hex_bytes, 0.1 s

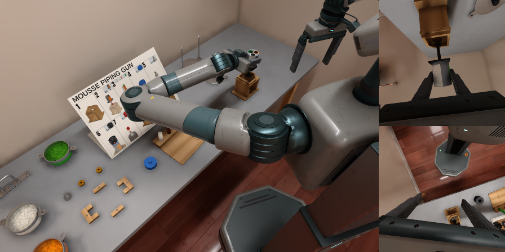R 434 590 737, 0 100 0, -96 0 -29, 128. L 265 683 910, 66 38 65, -70 0 71, 51. Base. Camera 888, -2 79 61, 100 3 0

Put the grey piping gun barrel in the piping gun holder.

8008008008008008000008AB800845800800800ABE800800800
